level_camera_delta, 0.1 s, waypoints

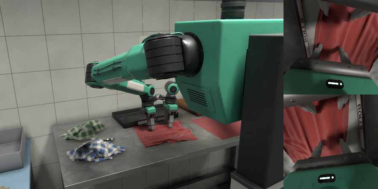R 140 538 1295, -10 99 -4, -29 1 96, 58. L 38 539 1271, 10 99 3, 28 0 -96, 58. Base. Camera 567, -1 27 96, 100 3 0

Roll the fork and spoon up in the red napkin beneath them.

R500507500500500499500 L500507500500500500500
